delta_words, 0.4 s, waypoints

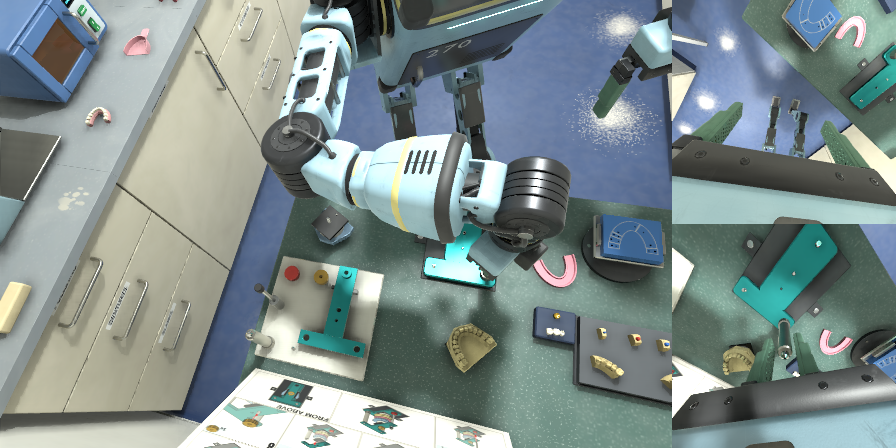R 153 631 206, 1 100 0, 75 -1 66, 27. L 365 519 405, 0 100 0, -97 0 -24, 110. Base. Camera 733, -14 90 41, 99 15 0

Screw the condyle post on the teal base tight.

R near 1 ccw 3 close 19 L right 0 B500500500
